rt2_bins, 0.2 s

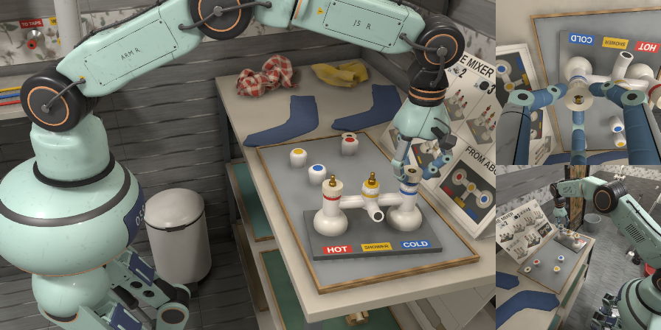R 646 -91 151, -1 1 -100, -93 36 1, 35, tips 0 -25 146, 22 12 146, -22 13 146. Base. Camera 366 -806 645, -4 84 -54, 100 1 -6

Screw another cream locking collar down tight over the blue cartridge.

0 128 128 120 128 128 128 220 128 128 128 128 128 128 128 128 128 128 128 128
